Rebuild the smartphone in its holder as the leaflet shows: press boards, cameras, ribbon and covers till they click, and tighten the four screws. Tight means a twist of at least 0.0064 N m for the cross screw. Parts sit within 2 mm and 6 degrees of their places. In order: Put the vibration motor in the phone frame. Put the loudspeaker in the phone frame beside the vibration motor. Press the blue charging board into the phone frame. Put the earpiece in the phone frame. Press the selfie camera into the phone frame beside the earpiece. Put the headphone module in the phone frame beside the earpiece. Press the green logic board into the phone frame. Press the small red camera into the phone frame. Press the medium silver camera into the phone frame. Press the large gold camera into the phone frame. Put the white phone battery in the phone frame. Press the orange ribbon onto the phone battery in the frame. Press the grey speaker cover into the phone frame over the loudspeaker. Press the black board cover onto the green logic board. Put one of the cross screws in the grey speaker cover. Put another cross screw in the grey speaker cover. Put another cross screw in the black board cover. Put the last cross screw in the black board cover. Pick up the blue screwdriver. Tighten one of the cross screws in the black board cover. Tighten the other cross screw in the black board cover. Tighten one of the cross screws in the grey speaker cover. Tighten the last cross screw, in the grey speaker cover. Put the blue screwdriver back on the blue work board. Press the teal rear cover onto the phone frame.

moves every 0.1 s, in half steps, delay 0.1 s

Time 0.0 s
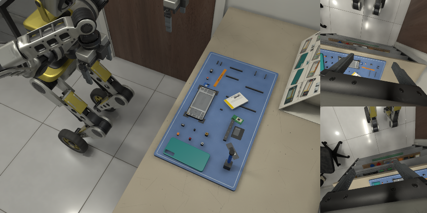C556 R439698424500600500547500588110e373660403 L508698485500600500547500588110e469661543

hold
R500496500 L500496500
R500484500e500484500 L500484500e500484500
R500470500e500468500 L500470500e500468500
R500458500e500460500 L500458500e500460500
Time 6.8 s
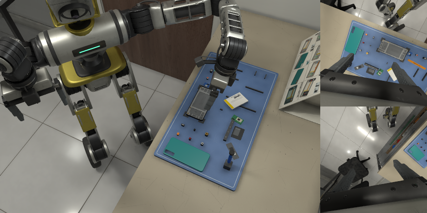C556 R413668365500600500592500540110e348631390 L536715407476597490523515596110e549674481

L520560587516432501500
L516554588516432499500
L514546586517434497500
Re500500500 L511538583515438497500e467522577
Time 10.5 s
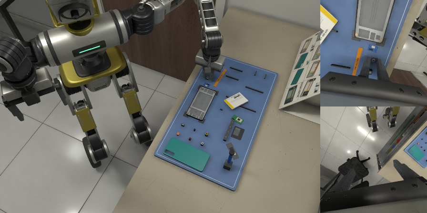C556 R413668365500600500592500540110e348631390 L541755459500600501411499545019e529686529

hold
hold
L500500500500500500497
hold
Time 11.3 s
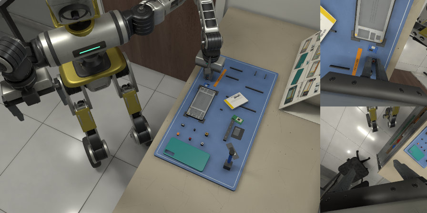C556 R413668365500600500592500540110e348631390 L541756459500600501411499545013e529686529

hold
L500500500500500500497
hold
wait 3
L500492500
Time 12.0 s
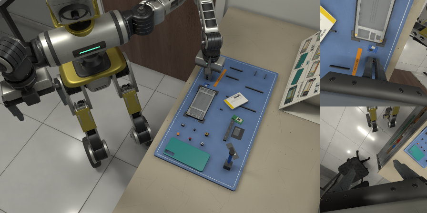C556 R413668365500600500592500540110e348631390 L541756459500600501411499545009e529686529

L498482498
L492482480
L481488458
L475494447
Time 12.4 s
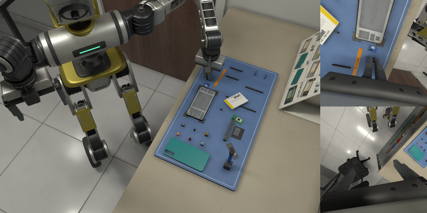C556 R413668365500600500592500540110e348631390 L540753458500600501411499545009e530686528

L476500445
L481508458
L488512475
L494510489
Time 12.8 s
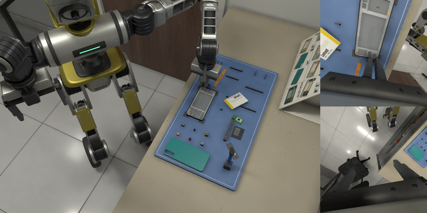C556 R413668365500600500592500540110e348631390 L535753447500600501411499545009e538687517

L499506494498500500500
hold
hold
hold
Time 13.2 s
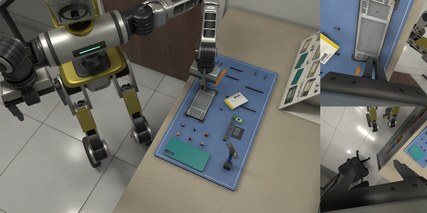C556 R413668365500600500592500540110e348631390 L535754445500600500411500545009e539687516

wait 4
L498504500
L498508500
L500506500
L502504500
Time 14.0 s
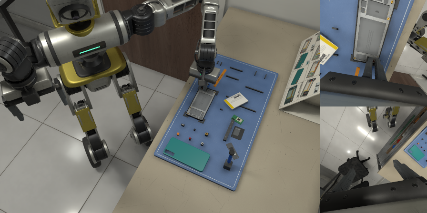C556 R413668365500600500592500540110e348631390 L534756445500600500411500545009e539687515

hold
hold
L500500500500500500506
hold
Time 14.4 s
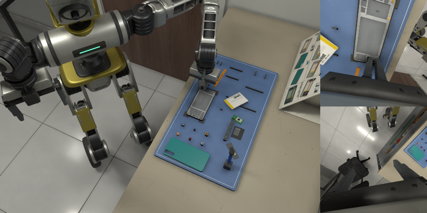C556 R413668365500600500592500540110e348631390 L535756445500600500411500545010e539687515

hold
L500498500
L500496500
L501496496
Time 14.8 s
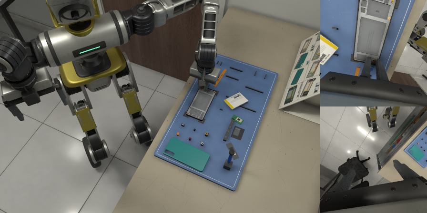C556 R413668365500600500592500540110e348631390 L535755445500600500411500545015e539687515

L503498494
L503500494
hold
L500500500
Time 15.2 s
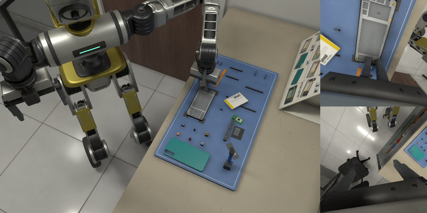C556 R413668365500600500592500540110e348631390 L535755444500600500411500545015e540687515

L500500500500500500485
hold
hold
hold
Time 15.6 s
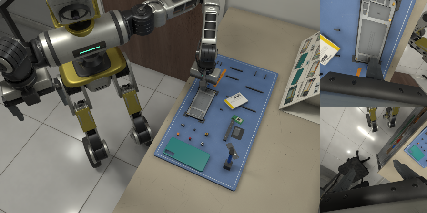C556 R413668365500600500592500540110e348631390 L535755444500600500411500545000e540687515

hold
L500504500
L500506500
L500506500
L500508500
hold
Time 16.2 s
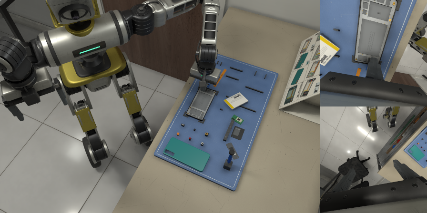C556 R413668365500600500592500540110e348631390 L535756444500600500411500545000e540687514

L500510502
hold
hold
hold
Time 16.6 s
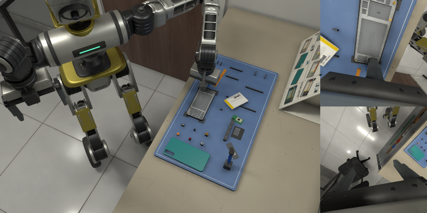C556 R413668365500600500592500540110e348631390 L535756444500600500411500545000e540687514

hold
hold
hold
L500492500
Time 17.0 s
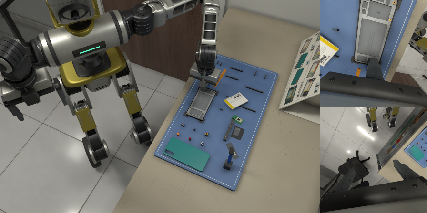C556 R413668365500600500592500540110e348631390 L535756444500600500411500545000e540687514

L503482505500500500520
L510480522
L518484544
L530492569e453500564
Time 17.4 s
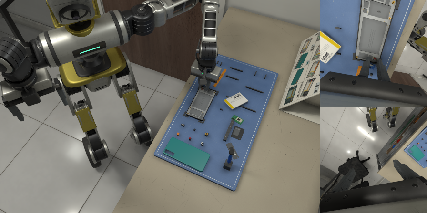C556 R413668365500600500592500540110e348631390 L536753446500600500411500545020e538686517

L537498582e440502570
L534502578e442498558
L527502564e451496544
L518502544
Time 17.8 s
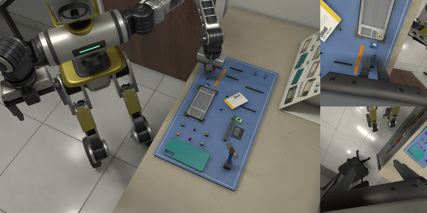C556 R413668365500600500592500540110e348631390 L543752462500600500411500545020e526686532

L511502527
L508502514
L503504505
hold
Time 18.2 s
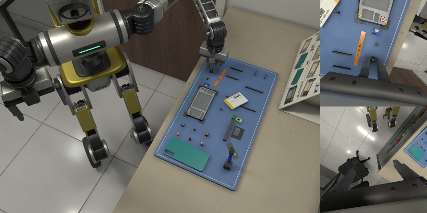C556 R413668365500600500592500540110e348631390 L546753469500600500411500545020e521685536

hold
hold
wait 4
L500508500
L500514500
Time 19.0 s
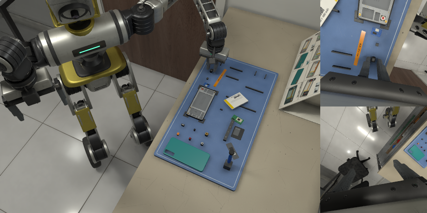C556 R413668365500600500592500540110e348631390 L546753469500600500411500545020e521685536

L500512500
L500506498
L500504498500498500500
L500502500
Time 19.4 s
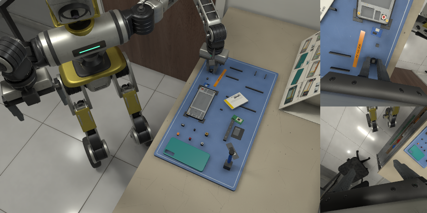C556 R413668365500600500592500540110e348631390 L546756469500600500411500545020e521685535

hold
L500500500500500500497
hold
L500500500500500500497
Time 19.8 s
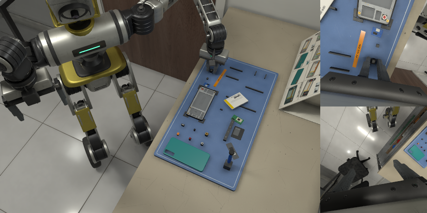C556 R413668365500600500592500540110e348631390 L546756469500600500410500544017e522685535

hold
L500500500500500500497
hold
L500500500500500500497
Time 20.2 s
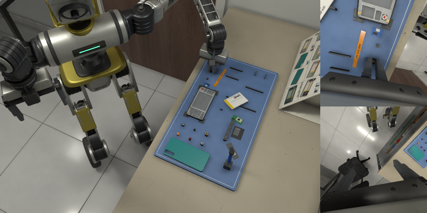C556 R413668365500600500592500540110e348631390 L546756469500600500410500544011e522685535

hold
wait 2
L500490500
L498482498
L492482478
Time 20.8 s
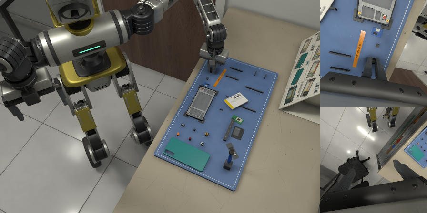C556 R413668365500600500592500540110e348631390 L546755469500600500410500544010e521685535

L484488454
L477494428
L474498414
L474500420500502500500
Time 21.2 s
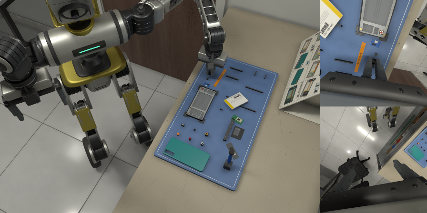C556 R413668365500600500592500540110e348631390 L543752459500600500410500545010e528685529

L480502435
L486508457500500500500
L491512474
L494510487
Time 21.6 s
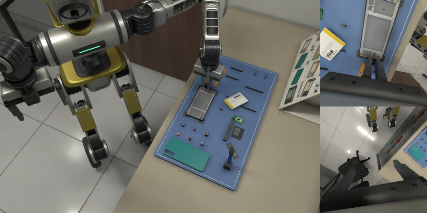C556 R413668365500600500592500540110e348631390 L538753445500600501411500545010e539686516

L499506494
hold
hold
hold
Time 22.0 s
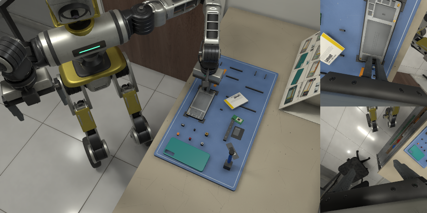C556 R413668365500600500592500540110e348631390 L538754443500600501411500545010e540686514

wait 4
L498506500
L498510502
L500508502
L500504500
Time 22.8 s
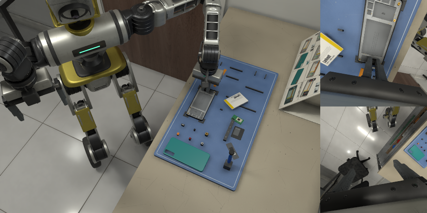C556 R413668365500600500592500540110e348631390 L537756443500600501411500545010e540686514

hold
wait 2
L500498500
L502496500
L502500500
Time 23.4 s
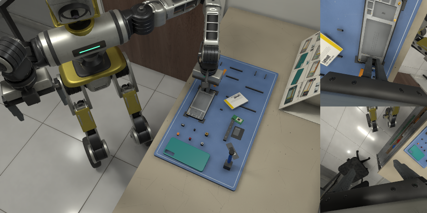C556 R413668365500600500592500540110e348631390 L537756443500600501411500545010e540686513

L500504500
hold
hold
hold
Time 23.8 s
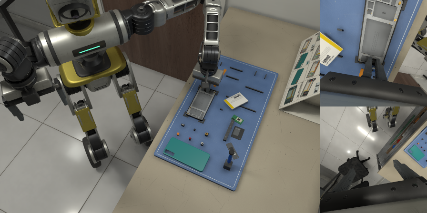C556 R413668365500600500592500540110e348631390 L538756443500600501411500545010e540686513

L500500500500500500505
hold
hold
hold
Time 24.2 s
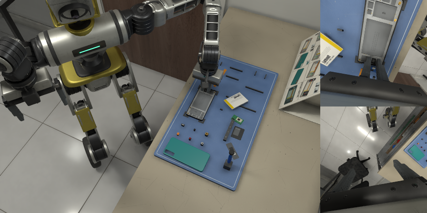C556 R413668365500600500592500540110e348631390 L538756443500600501411500545015e540686513

L500498500
L500492500
L500492500
L500496500
hold
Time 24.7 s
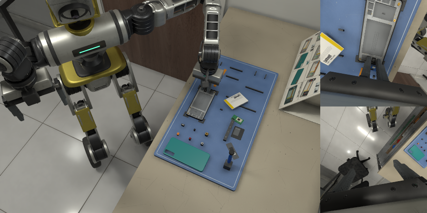C556 R413668365500600500592500540110e348631390 L538755443500600501411500545015e540686514

hold
L500500500500500500485
hold
hold
hold
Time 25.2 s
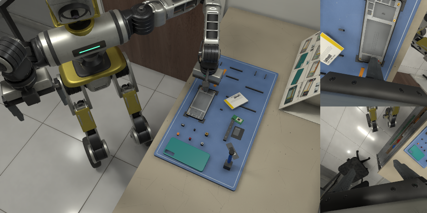C556 R413668365500600500592500540110e348631390 L538755443500600501411500545000e540686514

hold
L500504500
L500506500
L500506500
L500506500
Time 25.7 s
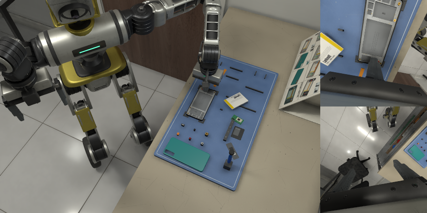C556 R413668365500600500592500540110e348631390 L538756443500600500411500545000e540686514

L500506500
hold
hold
hold
hold
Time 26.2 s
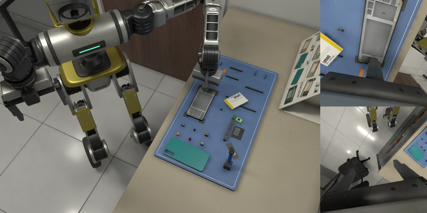C556 R413668365500600500592500540110e348631390 L538756443500600500411500545000e540686513

L500492502
L500478502500496500535
L502476502498478500500e494506511
L502484502496456501500e493506513
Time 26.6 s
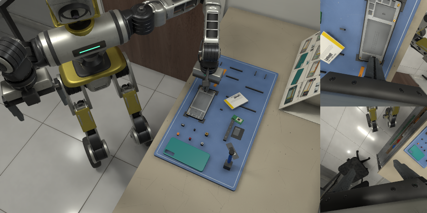C556 R413668365500600500592500540110e348631390 L538753443500600500409500542019e540686514

L501494506496432501500e491502517
L502498509494416501500
L502500509494410501500
Re500498500 L502500509494408499500e486504518
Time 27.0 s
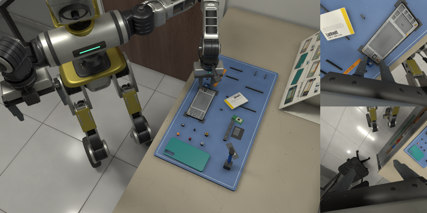C556 R413668365500600500592500540110e348631390 L538752445500600496401500488035e538687518

L502500509494408497500e487504516
L502500509494406497500e490500512
L502502509495406495500e493502507
L502502509497408495500e498504502
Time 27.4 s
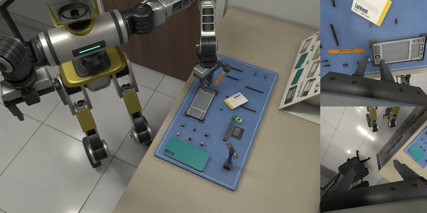C556 R413668365500600500592500540110e348631390 L539752447506600494433500426035e535687521

L502500509497408495500e503502494
L500500508499408494500e506504489
L502500509501408494500
L503498507501408494500
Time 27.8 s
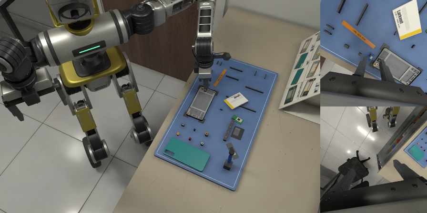C556 R413668365500600500592500540110e348631390 L539752449513599500497500400035e536688521

L502500509501406494500
L502500509503408493500
L502502509503422494500
L501506506503436496500
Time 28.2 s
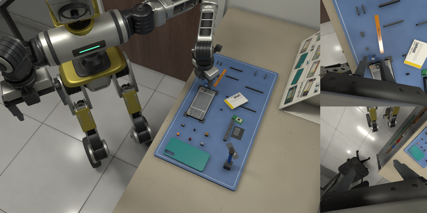C556 R413668365500600500592500540110e348631390 L539752450515598511562500421035e539687516

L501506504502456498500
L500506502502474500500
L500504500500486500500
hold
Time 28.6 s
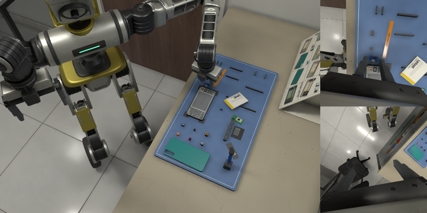C556 R413668365500600500592500540110e348631390 L540753451511598517582500443035e541687513

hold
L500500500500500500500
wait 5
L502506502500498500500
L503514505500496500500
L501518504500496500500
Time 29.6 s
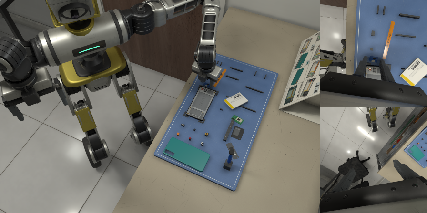C556 R413668365500600500592500540110e348631390 L540754452511598517584500445035e541687513

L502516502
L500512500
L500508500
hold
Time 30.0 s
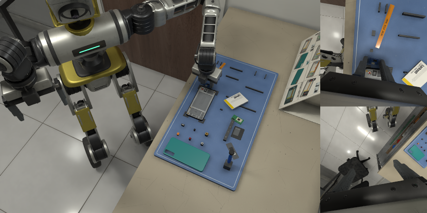C556 R413668365500600500592500540110e348631390 L540757452511598517584500446035e541687513

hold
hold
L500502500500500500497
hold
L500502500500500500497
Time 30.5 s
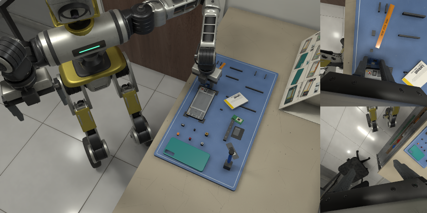C556 R413668365500600500592500540110e348631390 L540757452511598517584500446033e541687513

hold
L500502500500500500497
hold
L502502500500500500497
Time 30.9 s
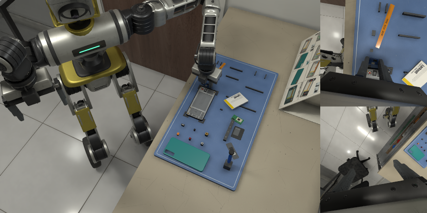C556 R413668365500600500592500540110e348631390 L540757452511598517584500446027e541687513

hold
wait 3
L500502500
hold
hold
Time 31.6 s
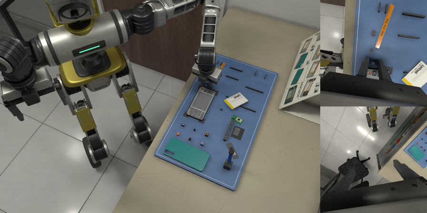C556 R413668365500600500592500540110e348631390 L540757452511598517584500446026e541687513

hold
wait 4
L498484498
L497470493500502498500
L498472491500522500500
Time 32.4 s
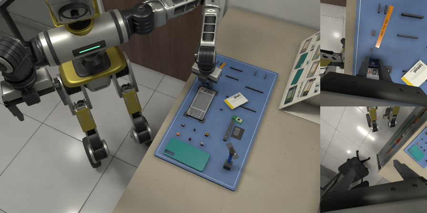C556 R413668365500600500592500540110e348631390 L540755452511598517584500446026e541687513

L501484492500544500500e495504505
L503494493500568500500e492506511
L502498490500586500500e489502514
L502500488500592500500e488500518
